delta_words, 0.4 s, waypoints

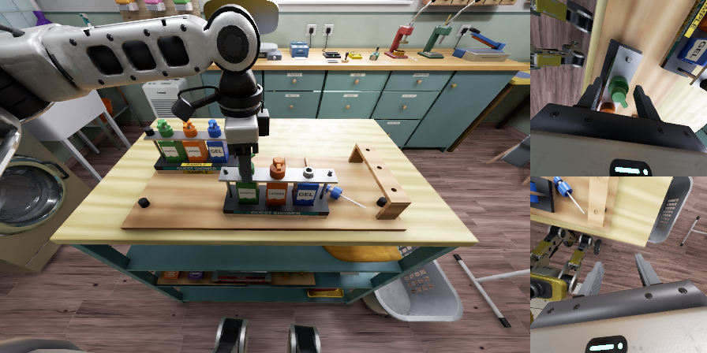R 373 152 200, 0 100 1, 90 0 44, 56. L -39 247 272, 0 100 0, -11 0 99, 56. Base. Head 5 46. Camera 396, 0 72 70, 100 0 0

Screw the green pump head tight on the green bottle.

R right 0 L right 0 ccw 40 B500500500
